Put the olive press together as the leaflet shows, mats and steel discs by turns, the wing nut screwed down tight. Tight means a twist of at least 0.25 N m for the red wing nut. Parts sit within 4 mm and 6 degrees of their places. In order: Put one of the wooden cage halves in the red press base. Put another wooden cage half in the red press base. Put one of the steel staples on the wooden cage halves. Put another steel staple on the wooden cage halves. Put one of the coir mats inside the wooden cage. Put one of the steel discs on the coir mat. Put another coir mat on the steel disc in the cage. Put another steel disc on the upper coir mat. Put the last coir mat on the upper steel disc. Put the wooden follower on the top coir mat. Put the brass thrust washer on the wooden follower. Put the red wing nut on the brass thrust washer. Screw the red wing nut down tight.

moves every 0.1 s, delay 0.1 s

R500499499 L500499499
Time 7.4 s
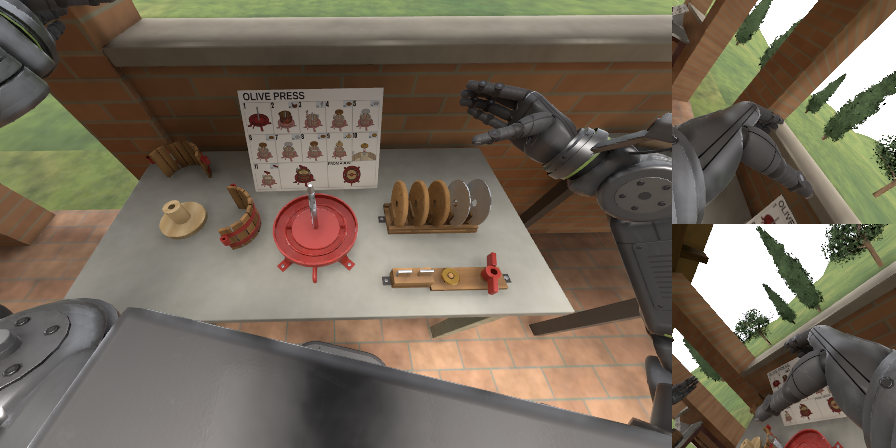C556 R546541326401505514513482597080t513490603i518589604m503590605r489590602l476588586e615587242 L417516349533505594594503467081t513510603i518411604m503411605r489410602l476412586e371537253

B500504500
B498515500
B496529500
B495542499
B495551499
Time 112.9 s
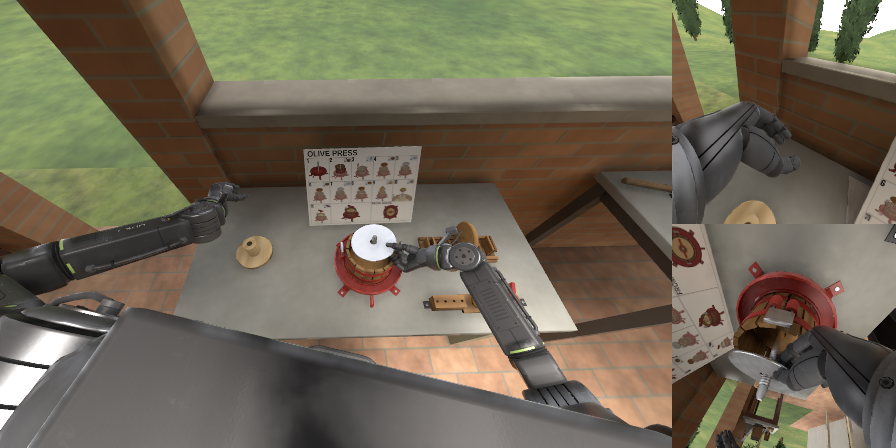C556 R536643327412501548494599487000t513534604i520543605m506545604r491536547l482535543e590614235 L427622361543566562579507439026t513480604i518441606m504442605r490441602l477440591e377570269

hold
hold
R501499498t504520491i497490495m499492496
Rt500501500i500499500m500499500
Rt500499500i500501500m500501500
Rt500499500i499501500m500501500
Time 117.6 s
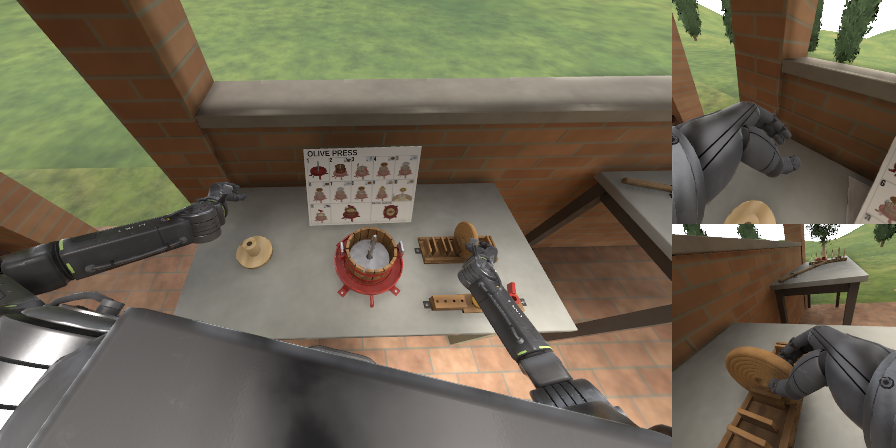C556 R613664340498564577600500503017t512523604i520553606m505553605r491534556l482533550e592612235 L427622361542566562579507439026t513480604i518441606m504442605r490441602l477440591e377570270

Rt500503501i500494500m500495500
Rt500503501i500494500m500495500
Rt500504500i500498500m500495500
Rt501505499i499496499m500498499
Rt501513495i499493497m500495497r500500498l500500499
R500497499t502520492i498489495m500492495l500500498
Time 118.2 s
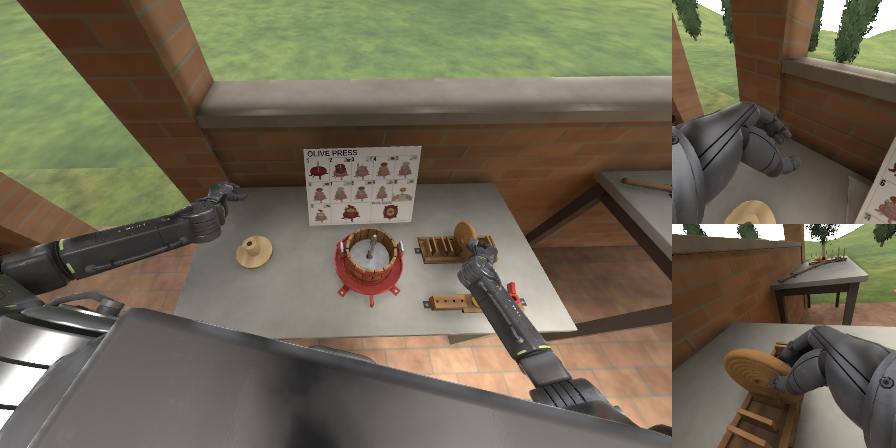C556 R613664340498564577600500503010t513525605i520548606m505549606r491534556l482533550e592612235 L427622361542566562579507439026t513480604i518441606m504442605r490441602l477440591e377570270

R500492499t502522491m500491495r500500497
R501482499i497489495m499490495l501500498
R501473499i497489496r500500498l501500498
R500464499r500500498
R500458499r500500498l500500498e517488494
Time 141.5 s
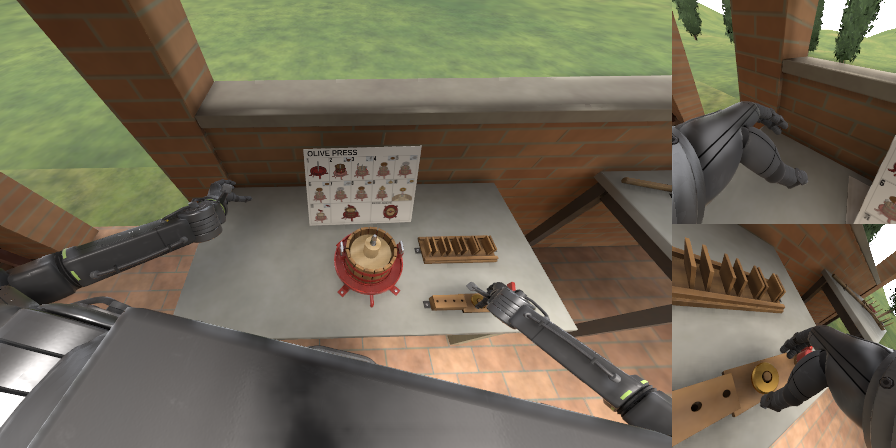C556 R614677299500600500578500562062t513502605i520577606m506576605r492533556l482533550e612593223 L427621361542566562579507439063t513498604i520424605m506423605r492466556l482467550e378575266

R499517499i500496500
R500510499t500504500i500496500m500495500
Rt500504500i500496500m500495500
Rt500504500i500496500m500495500
Rt500504500i500496500m500495500
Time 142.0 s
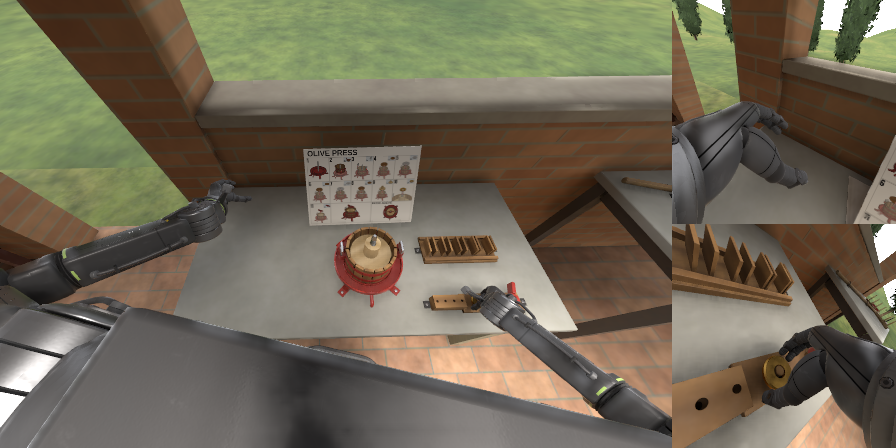C556 R614683299500600500578500562049t513507605i520571605m506569605r492533556l482533550e610596224 L427621361542566562579507439063t513498604i520424605m506423605r492466556l482467550e378575266

Rt500504500i500495500m500495500
Rt500504500i500495500m500495500
Rt500499500i500495500m500501500
R499498499i500494500m500501500
R500495499t500504499i500498499m500497499
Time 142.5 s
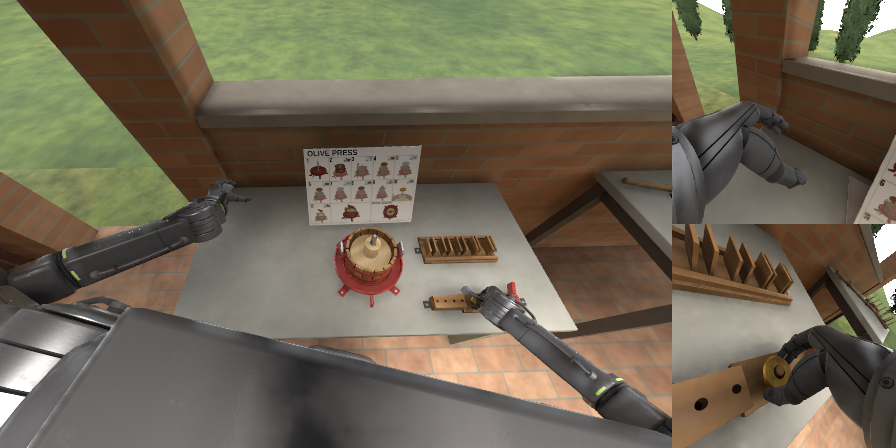C556 R614683299500600500578500562043t513509605i520565606m506566605r492533556l482533550e610596224 L427621361542566562579507439063t513498604i520424605m506423605r492466556l482467550e378575266

R500491499t500510499i499496499m500494499r500500498l500500498
R500481499t500514499i499494499m499493499
R499472498t500511499r500500497l501500498
R499469499t500507499i500494499m500494499l501500498
R500472499t501507498i500494499m500493499r500500498
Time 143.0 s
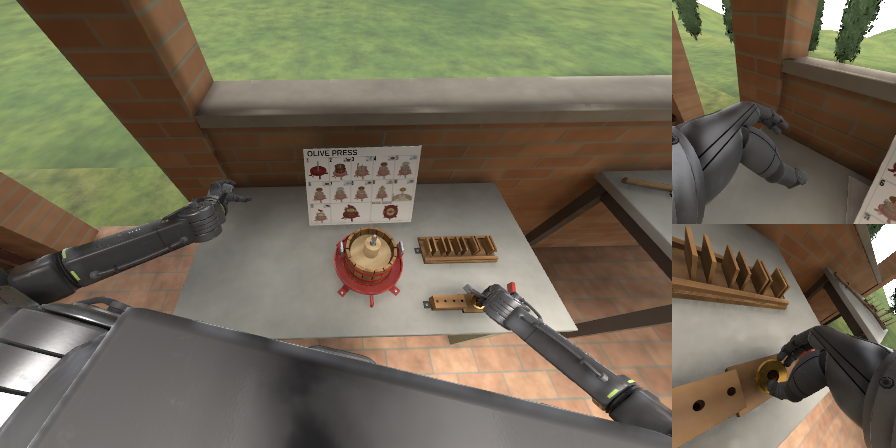C556 R614677299500600500578500562025t513521604i519559605m505559604r492533553l482533548e614592222 L427621361542566562579507439063t513498604i520424605m506423605r492466556l482467550e378575266

R500483499t500498501i501499501m500499501r500500503l500500502
R500492499t500500501i500498501m500497501
Rt499499502i500498501m500497501
Rt500502501i500495500m500496500
Rt500504500i500495500m500495500
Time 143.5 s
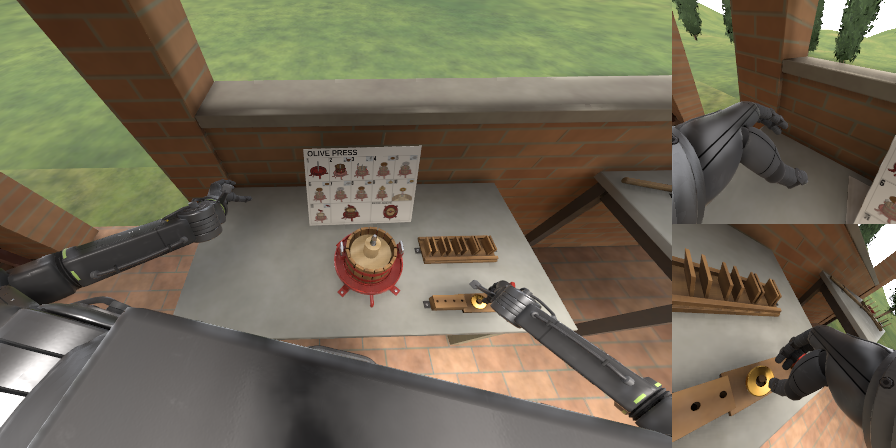C556 R614671299500600500578500562018t513523604i520555605m505553605r492533555l482533550e615589221 L427621361542566562579507439063t513498604i520424605m506423605r492466556l482467550e378575266

Rt500505500i500495500m500495500
Rt500505500i500495500m500495500
Rt500504500i500495500m500495500
Rt500505500i500494500m500495500
Rt500505500i500494500m500495500
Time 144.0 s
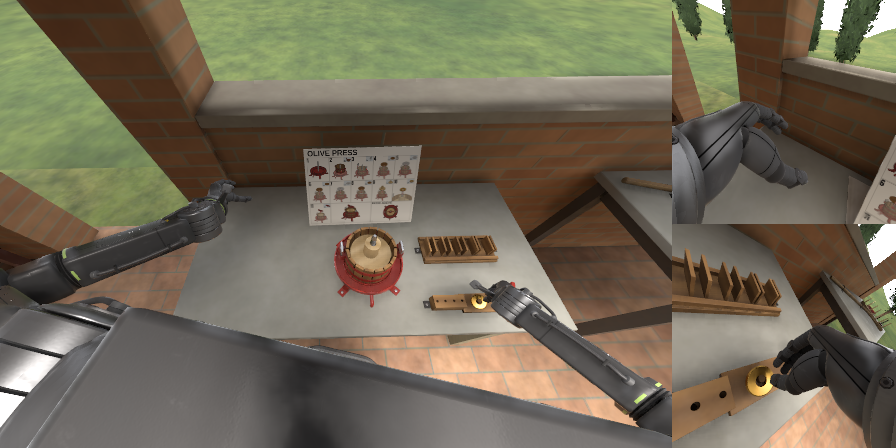C556 R614671299500600500578500562004t513529605i520547606m505546605r492533556l482533550e615589221 L427621361542566562579507439063t513498604i520424605m506423605r492466556l482467550e378575266

R500500500t500495500i500507500m500508500
R501501500t500488500i500516500m500515500
R501502501t500482500i500518500m500520500
R501503500t500481500i500519500m500519500
R501503500t500481500i500518500m500518500
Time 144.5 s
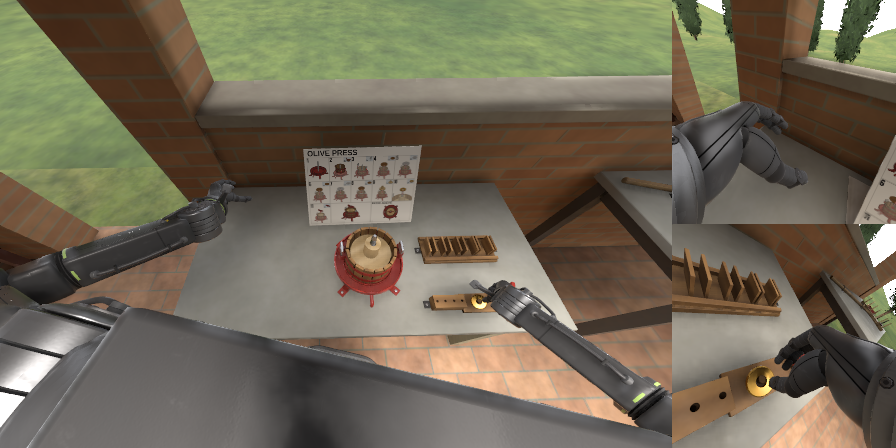C556 R614672300500600500578500562029t513519605i520560606m505560605r492533556l482533550e615590222 L427621361542566562579507439063t513498604i520424605m506423605r492466556l482467550e378575266

R500504500t500486500i500514499m500514500
R500505500
R500506499
R500507499
R500507499i500501500
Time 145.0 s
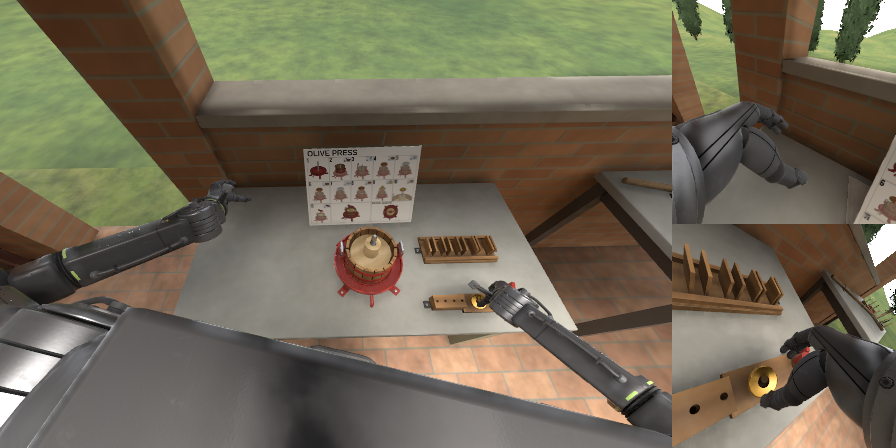C556 R614674300500600500578500562062t513502605i520576605m505577605r492533556l482533550e614591222 L427621361542566562579507439063t513498604i520424605m506423605r492466556l482467550e378575266

R499508499
R500509499
R500511499
R500512499
R500512499
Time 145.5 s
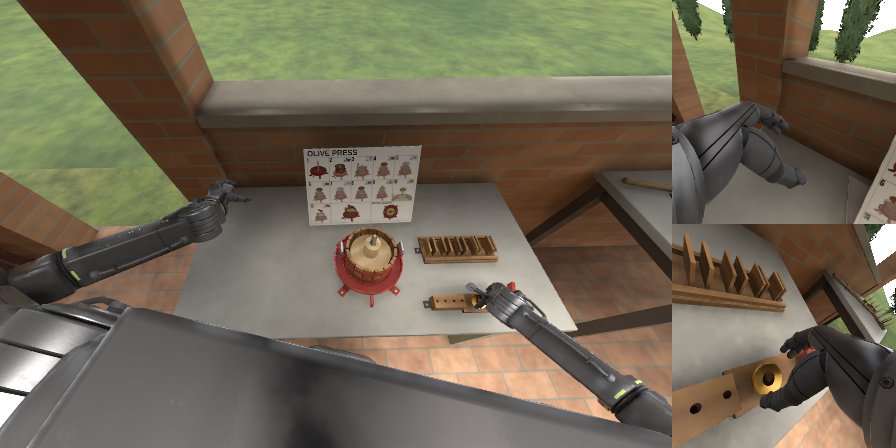C556 R614678300500600500578500562062t513502605i520577605m505577605r492533556l482533550e612594223 L427621361542566562579507439063t513498604i520424605m506423605r492466556l482467550e378575266

R500511499
R500511499
R499509499
R500507499t500503500i500494500m500495500
R500505499
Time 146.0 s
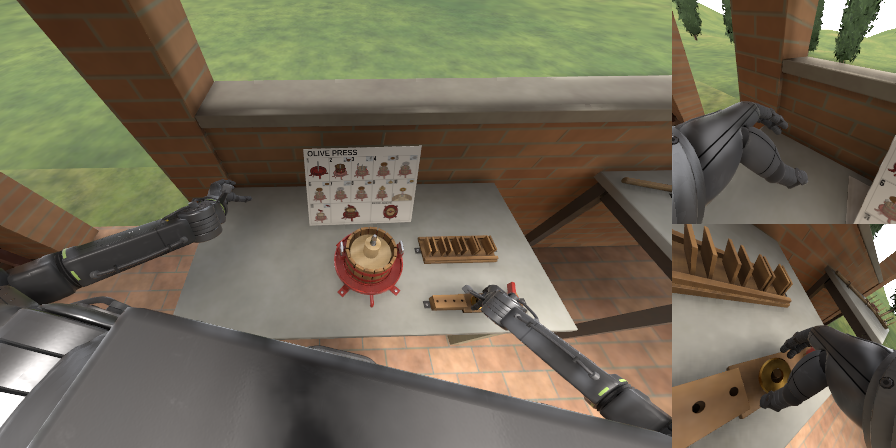C556 R614683300500600500578500562062t513502605i520577605m505577605r492533556l482533550e610597223 L427621361542566562579507439063t513498604i520424605m506423605r492466556l482467550e378575266

Rt500503500m500495500
Rt500503500i500495500m500495500
Rt500503500i500495500m500495500
Rt500503500i500495500m500495500
Rt500503500i500495500m500495500
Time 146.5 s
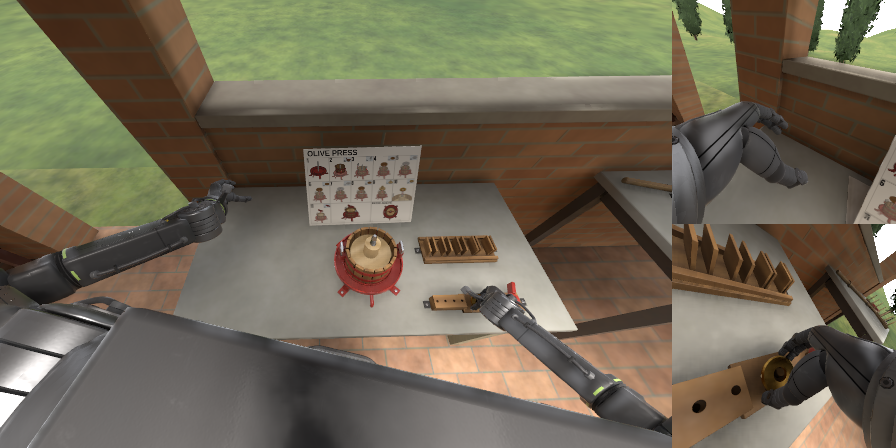C556 R614684300500600500578500562049t513506605i520568605m505569606r492533556l482533550e610597224 L427621361542566562579507439063t513498604i520424605m506423605r492466556l482467550e378575266

Rt500503500i500495500m500495500
Rt500499500i500495500m500495500
Ri500495500m500495500
Ri499500500m500494500
Ri500501500m500494500
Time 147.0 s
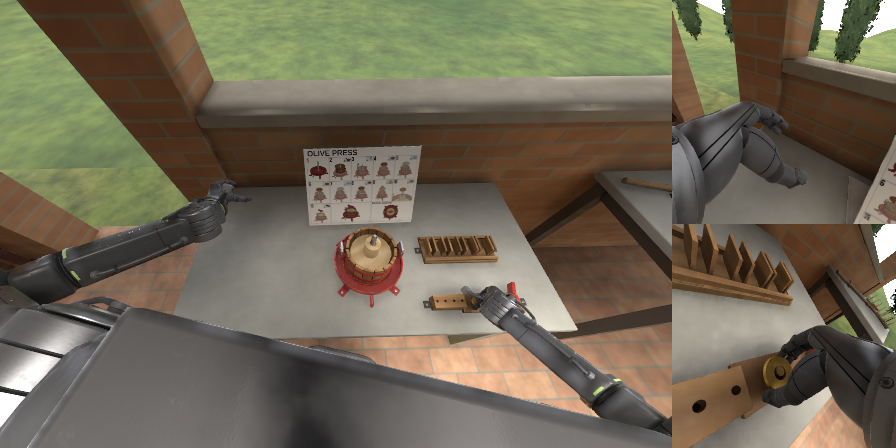C556 R614684300500600500578500562042t513506605i520562605m505562606r492533556l482533550e610597224 L427621361542566562579507439063t513498604i520424605m506423605r492466556l482467550e378575266

Rt500504500i500498500m500498499
Rt500509499i500495499m500497498r500501498l500500499
Rt500513499i499493499m500495498r500500497l500500498
Rm500495498
Ri499494499m500496499r500500498
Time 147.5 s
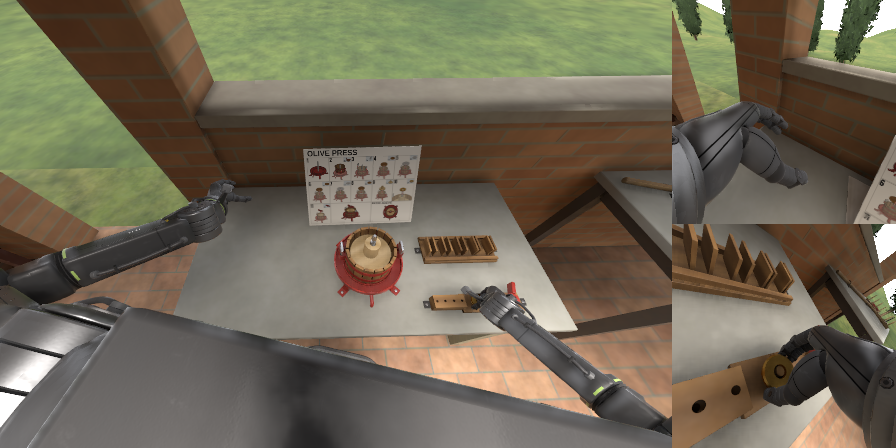C556 R614684300500600500578500562032t513513604i520559605m505557604r492534553l482533548e609597224 L427621361542566562579507439063t513498604i520424605m506423605r492466556l482467550e378575266

R500499500t501500500i500499500m500501500r500500501
R501499500t500496500i501502500m500504501l500500501
R501499500t500495500i501504500m500505501
R501499500t500496500i500504500m500505501
Rt500496500i500504500m500504500
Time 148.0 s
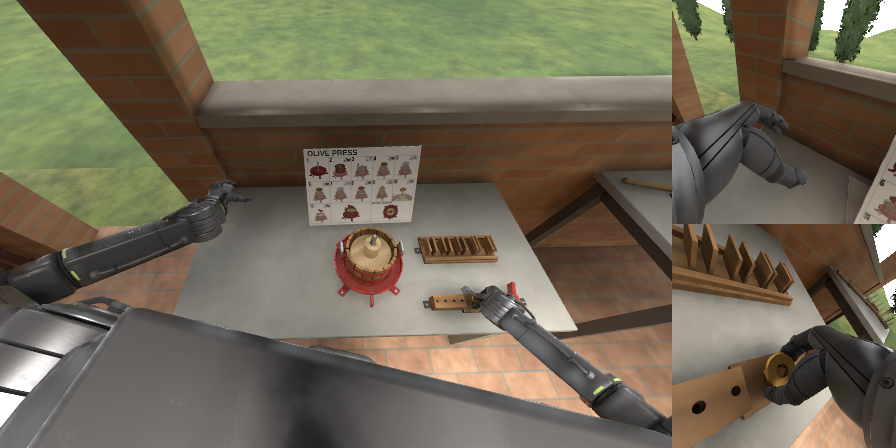C556 R615684300500600500578500562038t512510604i520561605m505559605r492534554l482533549e610597224 L427621361542566562579507439063t513498604i520424605m506423605r492466556l482467550e378575266

Rt500494500i500506500m500507500
R499499499t500492500i500511500m500514500r500500501l500500501
R498499498t500505500i500498500m500501500
Rt500506500m500496500
Rt500505500i500495500m500495500
